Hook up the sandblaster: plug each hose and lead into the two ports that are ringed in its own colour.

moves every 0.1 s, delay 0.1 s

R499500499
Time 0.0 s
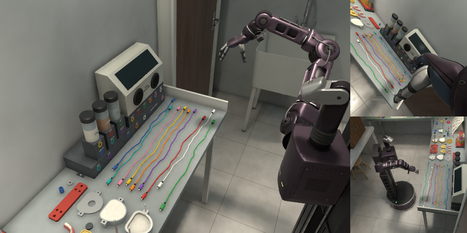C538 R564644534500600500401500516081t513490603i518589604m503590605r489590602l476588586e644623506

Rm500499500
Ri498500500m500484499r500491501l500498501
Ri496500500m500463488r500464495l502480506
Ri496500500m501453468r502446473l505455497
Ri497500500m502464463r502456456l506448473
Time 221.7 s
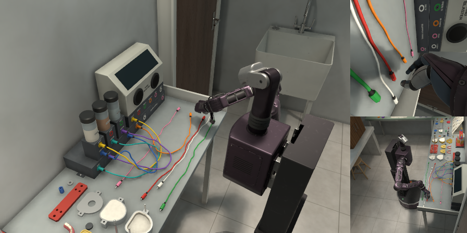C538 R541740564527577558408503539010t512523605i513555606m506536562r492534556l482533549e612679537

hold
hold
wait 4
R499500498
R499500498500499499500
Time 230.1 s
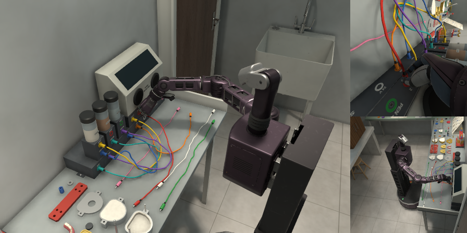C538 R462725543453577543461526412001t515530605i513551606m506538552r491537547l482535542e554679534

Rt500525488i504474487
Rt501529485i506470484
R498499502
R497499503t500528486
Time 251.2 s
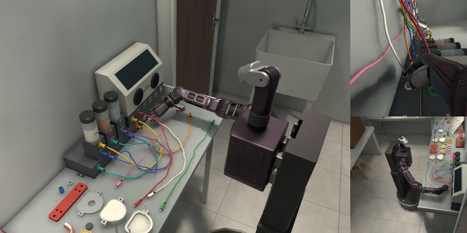C538 R472743553436575516458482411002t513529604i514550606m506538553r492536547l482535543e564711533

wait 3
R496499501
R493498503
R493499503
R494499502
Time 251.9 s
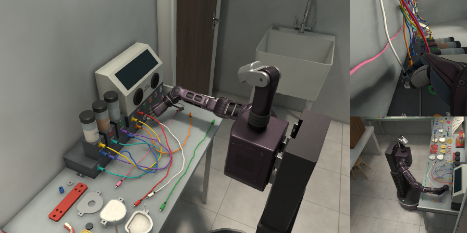C538 R470742554436575516458482411002t513529604i514550606m506538553r492536547l482535543e561710533

R496499500t503514495
R497499499
hold
Rt502515495i502483494
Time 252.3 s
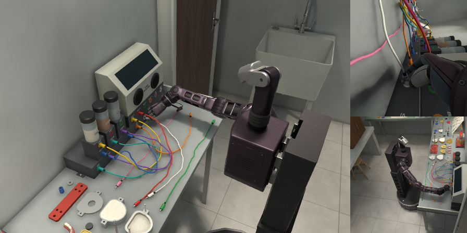C538 R469742555436575516458482411002t514529604i514550606m506538553r492536547l482535543e558709532

Rt502518493i502481492
Rt502521491i503478490
Rt502525488i503474487
R498500501t503528487i505472486
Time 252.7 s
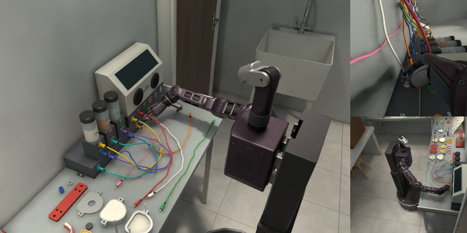C538 R469742555436575516458482411002t514529604i513550606m506538553r492536547l482535543e558709532

R497500502t503528486i506471485
R496499502
R496499502
R496499502
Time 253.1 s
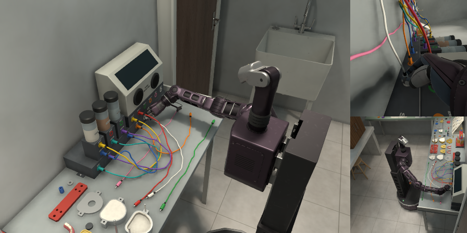C538 R468742555436575515458482411001t514530604i513550606m506538553r492536547l482535543e557708532

R496500502
R495500503
R494500503
hold
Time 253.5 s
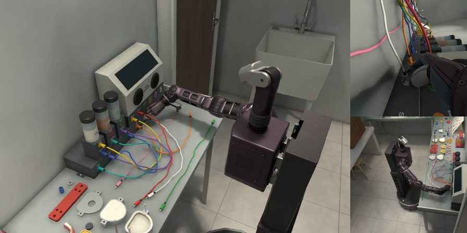C538 R467742556436575515458482411001t515530604i513550606m506538553r492536547l482535543e555707532

hold
hold
hold
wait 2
R500498500t500514495i502484494
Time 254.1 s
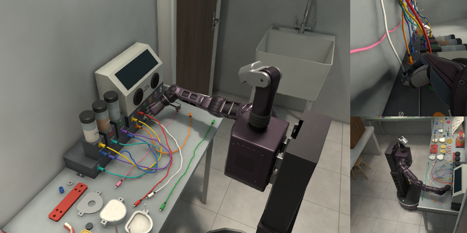C538 R466742556436575515458482411001t515530604i513550606m506538553r492536547l482535543e554707531

R503495498t499500500i500499500
R509488497t500498500i500502500
R515480495501501500500t501497500i500504500
R522473491501502500500t500495500i500506500m500500502r500500501l500500501
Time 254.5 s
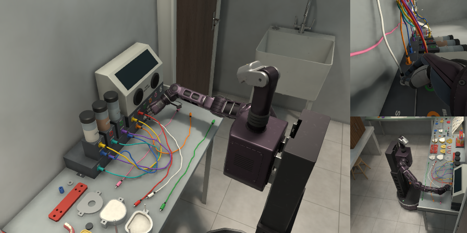C538 R469739556436575516457483411002t515529604i513551606m506538553r492536547l482535543e558708533

R525468488501504500500t499495500m500498503r500500503l500498504
R527463486501506499500t498497500i499502499m500499506r500499503l500499503
R529459484502507499500m500500503r500498506l501499505
R530457482502508499500m500500502
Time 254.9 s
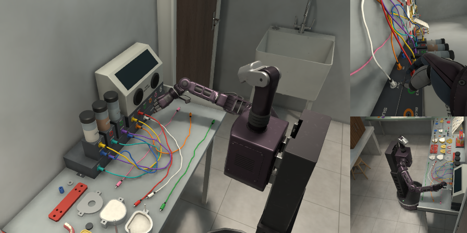C538 R480725551438575523450485414009t514524604i513556606m506536557r492536550l482534546e574708538

R531458483502509499500i500499500m500500502r500500503l500499503
R532464488502512498500r500500502e537476510
R532473493501515498500l500500501
R529485499501517498500m500500502
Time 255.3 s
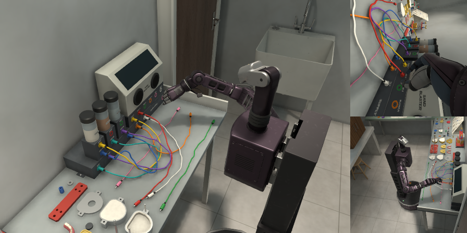C538 R495707546446576537434490425009t513524604i512555605m506536559r492534555l482533549e594697543

R524496504501518498500r500499501
R520504508501519498500m500500502
R518508511501519498500
R518511512501518498500m500500502
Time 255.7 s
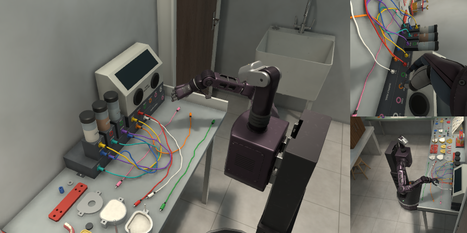C538 R504708549459576550418493443009t513524604i512555605m506536561r492534556l482533550e603694543

R517513513501518498500m499501501
R516513513501519498500
R516514513501519498500
R517515514501519498500
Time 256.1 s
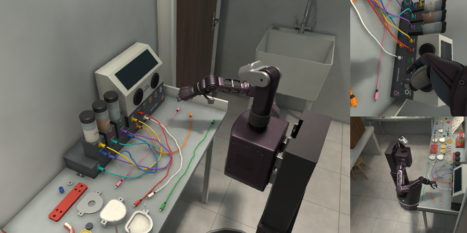C538 R513713555476576560405496468010t513524604i513555605m505537562r492533556l482533550e609692542

R517517515501519498500
R517523517500519498500
R515529519500518498500
R512533520500513498500
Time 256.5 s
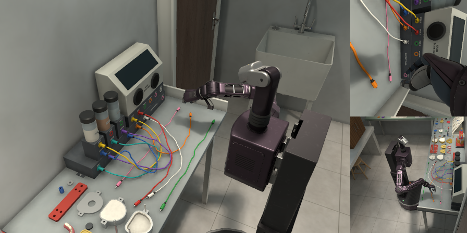C538 R521722563496577564400498496010t513524604i513555605m505537562r492533556l482533550e611693541

R509534518500509498500
R505531513
R501524509
R500516505
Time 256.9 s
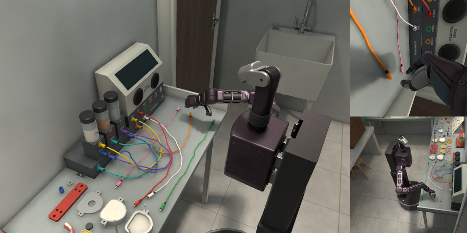C538 R524736570505577564400500507010t513524604i513555605m505537562r492533556l482533550e612698539

R500509503
R500504501
hold
hold
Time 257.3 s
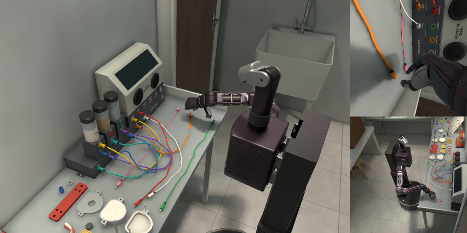C538 R524740572504577564400500507010t513524604i513555605m505537562r492533556l482533550e612700538

hold
hold
R499499499500501500500
hold
hold
R499499499
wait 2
R500504498501499500500
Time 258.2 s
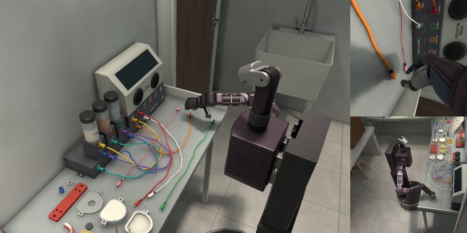C538 R524740572505577564400500507010t513524604i513555605m505537562r492533556l482533550e611701538

R500510497
R500515496
R500517497500499500500
R499516498
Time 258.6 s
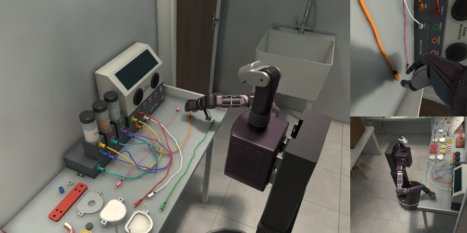C538 R524744571504576565400500507010t513524604i513555605m505537562r492533556l482533550e612703537

R499514498
R500509498
R500505499
hold
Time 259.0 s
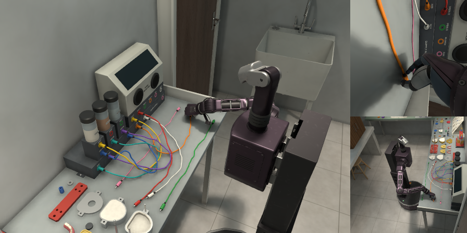C538 R524750571504576565400500506010t513524604i513555605m505537562r492533556l482533550e611706536

hold
Rt500504500i500495500
hold
Ri501494500
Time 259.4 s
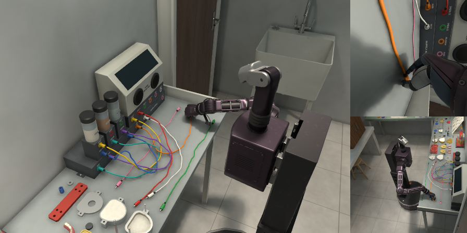C538 R524750571503576565400500506008t512525604i512554606m505537562r492533556l482533550e611706536

Rt500504500i501493499
Rt500504500i501493499
Rt501504499i501493498
Rt502514495i503483494m500500498r500500498l500500499
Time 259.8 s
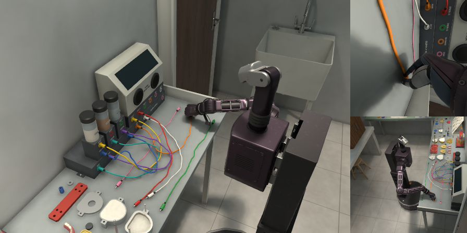C538 R524750571503576565400500506004t512528605i513551606m505537562r492533556l482533550e611706536

Rt503524489i505474487m501500497l500500498
Rt504527487i506471485r500500497l501500498
Rt503527487i506470484m500500497l501500498
Rr500500498l501500498
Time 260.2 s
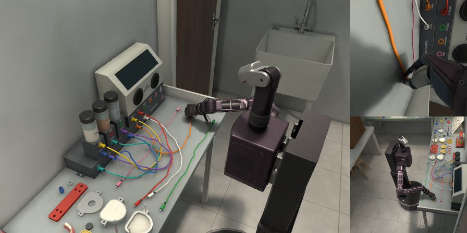C538 R524750571503576565400500506001t513530604i513550606m506537559r492533553l482533548e611706536

Rm500500497r500500498
Rr500500498l500500498
hold
R500498497m500500498r500500498l500500498
R500493494
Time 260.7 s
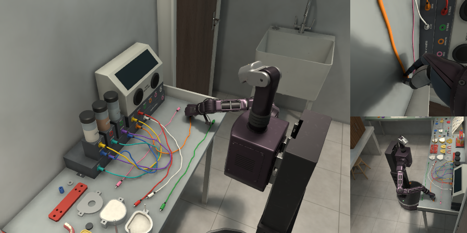C538 R524750571503576565400500506001t512530604i513550606m506537556r492533551l482533545e611706536

R499484491500499499500t503524489i505474487m500500498r500501498l500501498
R498477488500497499500t502515494i503482493m500500498
R495470489500493499500t502512496i502485495
R492465492500489498500m500501498r499501499l500501499
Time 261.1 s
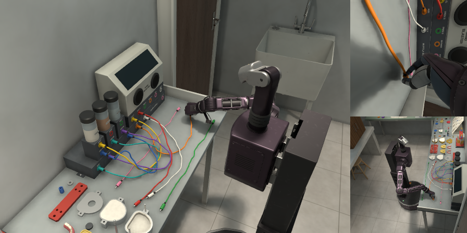C538 R523743567502576565400501502002t512529604i514550606m506537554r492534548l482534543e612701538

R491464496500486497500
R490468500500484496500
R489472503500482496500
R488476503500482496500t502517494i503483493r500501499
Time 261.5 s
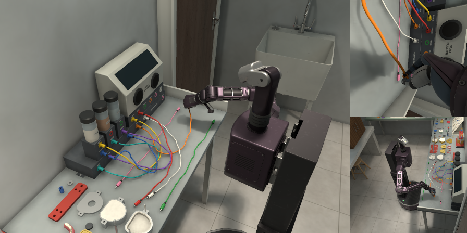C538 R520730566494576564401505484003t512528604i513549606m506538552r491535548l482535542e611694541

R486479502501483496500t503520492i504480491
R484482500501483496500t503522491i504478490
R481487499501482496500t503525489i505476488r500501500
R480490497501482497500t504527487i506473486
